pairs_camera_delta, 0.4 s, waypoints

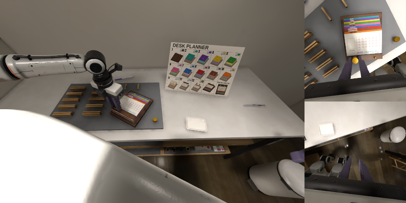R 406 154 274, 0 62 78, 91 32 -25, 30. L -191 29 556, 0 62 78, 90 34 -26, 25. Base. Head 24 52. Camera 1342, 0 -62 -78

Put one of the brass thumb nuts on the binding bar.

R: position x=+0 y=+0 z=+0 | L: position x=+1 y=+1 z=+1 rotation rx=+0.0 ry=+17.9 rz=+22.6 grip=-25 | base forward=+0 left=+0 turn_left=+0.0
